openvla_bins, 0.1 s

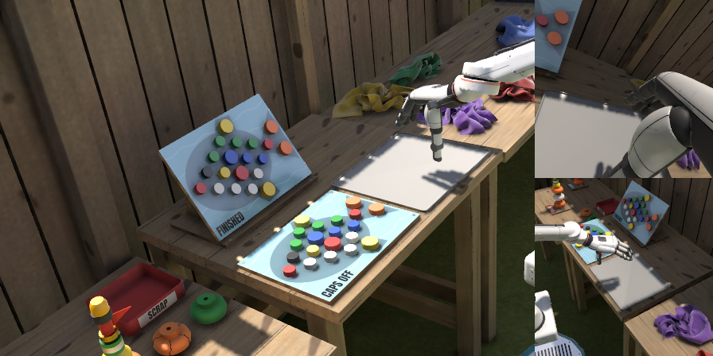R 404 -109 1765, -3 76 65, -42 -60 68, 136, tips 21 -16 175, 30 148 177, 5 149 178, -18 150 173, -39 143 148. Base. Camera 1764, -16 -87 -47

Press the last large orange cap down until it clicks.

done
